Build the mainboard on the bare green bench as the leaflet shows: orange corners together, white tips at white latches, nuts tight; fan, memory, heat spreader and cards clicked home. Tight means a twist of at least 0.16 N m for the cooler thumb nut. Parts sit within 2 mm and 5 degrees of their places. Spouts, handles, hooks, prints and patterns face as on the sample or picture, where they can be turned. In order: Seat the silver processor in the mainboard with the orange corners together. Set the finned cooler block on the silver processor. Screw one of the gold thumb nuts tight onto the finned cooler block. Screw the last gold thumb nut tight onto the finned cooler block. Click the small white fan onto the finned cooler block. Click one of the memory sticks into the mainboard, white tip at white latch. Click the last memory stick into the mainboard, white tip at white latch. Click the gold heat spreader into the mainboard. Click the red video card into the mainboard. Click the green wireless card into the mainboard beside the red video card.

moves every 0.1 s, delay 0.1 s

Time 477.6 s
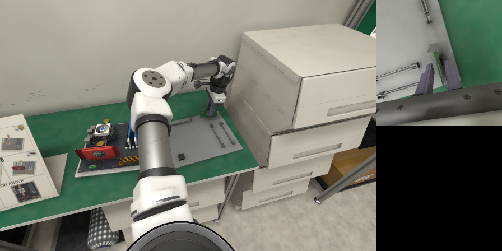C547 R526642396484599499477497597022e479565328

R500500500500500500478
hold
hold
hold
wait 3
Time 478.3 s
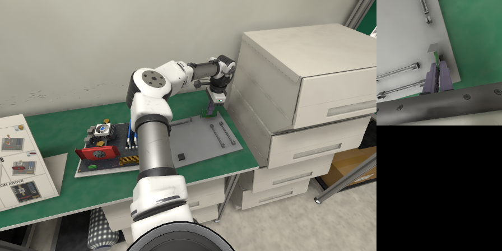C547 R526642396484599499477497597004e479565328

hold
R500490500
R500478500
R500464500e500480495
R496457498e497476493
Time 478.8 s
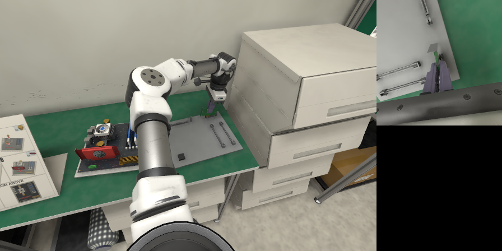C547 R526638396484599499477497597004e479563328

R483460490500500499500e481474487
R467470480e464476480
R454480472499501498500e448487475
R448487468499501498500e440497470
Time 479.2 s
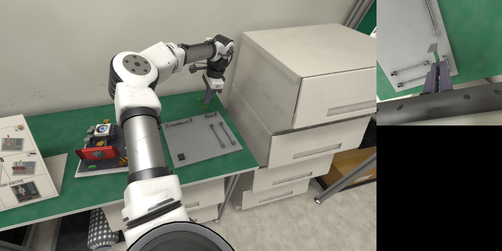C547 R519622392485599500478497597004e471553323

R445491467499501497500e438506467
R445492467
R445492467500501498500
R445492466500501498500
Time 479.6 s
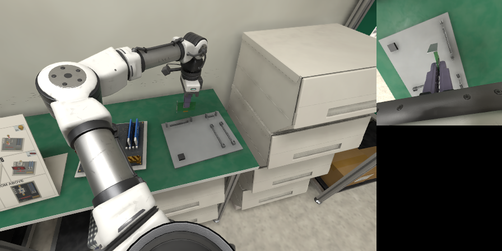C547 R494617377489599499479498598004e442552304

R445492466499501498500e455510454
R445492466499501498500
R445493467499501498500
R445493467500501498500
